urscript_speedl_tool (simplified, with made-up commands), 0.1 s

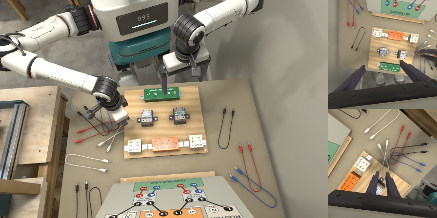R -188 805 306, 0 100 0, -54 0 84, 24. L 54 651 386, 0 100 0, -93 0 -36, 128. Base. Camera 930, -2 91 40, 100 2 0

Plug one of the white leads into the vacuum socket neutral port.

right: speedl(in_tool([-0.002, 0.002, 0.007, 0.00, 0.00, 0.08]), a=5)
right: rq_move(206)
left: speedl(in_tool([0.000, 0.000, 0.000, 0.00, 0.00, 0.00]), a=5)
left: rq_move(0)
set_base([0.000, 0.000, 0.00])
